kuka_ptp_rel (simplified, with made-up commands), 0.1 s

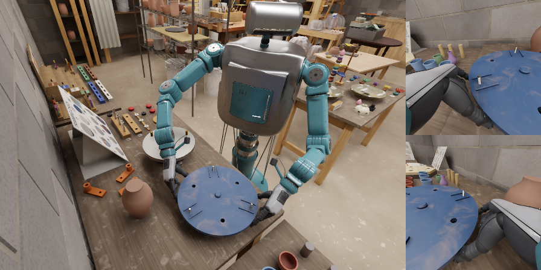R joints 68 27 -74 65 80 -33 29, 635 -76 39, -10 56 -83, 99 17 0, 71, tips 16 -12 122, 15 106 123, 6 43 75. L joints 28 23 -12 93 39 -60 34, 586 201 39, 10 -56 -82, -98 -18 0, 72, tips 14 12 123, 15 -105 123, 6 -44 74. Torso joints 289. Base. Camera 1059 223 706, -70 -37 -61, -48 87 3

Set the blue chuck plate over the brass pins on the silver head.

R: GRIP(55.1)
R: SET_thumb({thumb_x -1.8, thumb_y 1.3, thumb_z 0.4})
R: SET_index({index_x 0.0, index_y -3.6, index_z 1.0})
L: GRIP(71.3)
L: SET_index({index_x 0.4, index_y 1.6, index_z 0.4})
